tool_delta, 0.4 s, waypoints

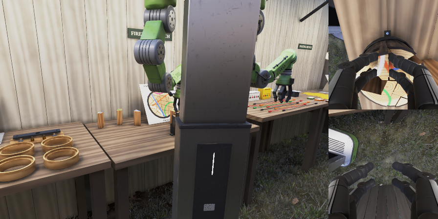R 720 235 1230, 0 100 0, 89 0 45, 33, tips 19 -25 147, 18 25 146, -18 25 147, -18 -25 146. L 110 334 1255, 1 100 0, -48 0 88, 13, tips 19 14 146, 18 -15 146, -18 -17 146, -18 18 146. Base. Camera 484, 1 25 97, 100 -2 0

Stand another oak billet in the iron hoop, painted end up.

R500500500500500500501t500501500i500500500m500500500r500500500 L500501516501499502488t500486494i500520491m500520491r500479491 B500500499
